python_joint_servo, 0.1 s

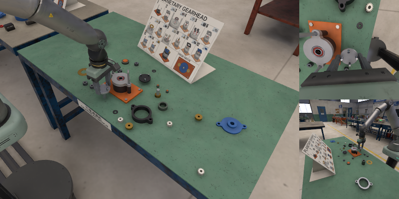R joints 65 30 44 117 -29 45 -103, 429 -215 882, 0 0 -100, -99 -17 0, 57. Torso joints 469. Base. Camera 13 -798 1509, 55 44 -71, 64 -77 3
arm.servo_j([1.140, 0.518, 0.775, 2.036, -0.507, 0.787, -1.797])
arm.gripper.move(0.057)
torso.move(0.469)
base.move(0.000, 0.000, 0.000)

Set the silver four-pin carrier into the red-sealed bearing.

arm.servo_j([1.149, 0.504, 0.786, 2.032, -0.493, 0.802, -1.808])
arm.gripper.move(0.043)
